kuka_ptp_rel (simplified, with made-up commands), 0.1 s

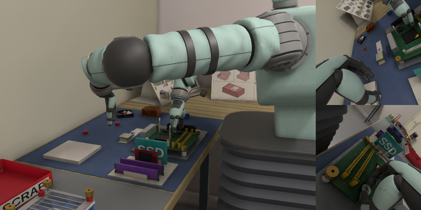R joints 59 65 -81 123 84 -42 0, 344 -121 26, -3 -2 -100, 15 99 -3, 8, tips 15 24 91, 15 52 92, 5 36 56. L joints 76 58 -74 101 107 -52 -2, 497 99 130, 0 0 -100, -35 94 0, 28, tips 13 -19 105, 20 -60 106, 6 -59 105. Torso joints 256. Base. Camera 82 979 449, 28 -92 -27, -96 -29 0

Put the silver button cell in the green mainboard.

R: GRIP(10.9)
R: SET_thumb({thumb_x 0.0, thumb_y -1.2, thumb_z 0.1})
R: SET_index({index_x -0.2, index_y 1.4, index_z 0.3})
L: GRIP(28.0)
